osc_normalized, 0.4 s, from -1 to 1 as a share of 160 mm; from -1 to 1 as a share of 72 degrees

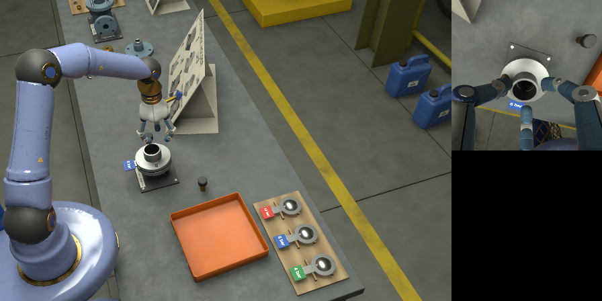R 420 321 175, 0 0 -100, -20 -98 0, 46, tips 0 -31 146, 27 15 147, -27 15 147. Base. Camera 284 -742 1222, 22 65 -73, 95 -32 0

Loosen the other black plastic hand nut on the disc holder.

[-0.126, 0.219, -0.011, 0.002, -0.002, -0.396, 0.36, 0.000, 0.000, 0.000, 0.000, 0.000, 0.000, 0.000, 0.000, 0.000, 0.000, 0.000, 0.000]
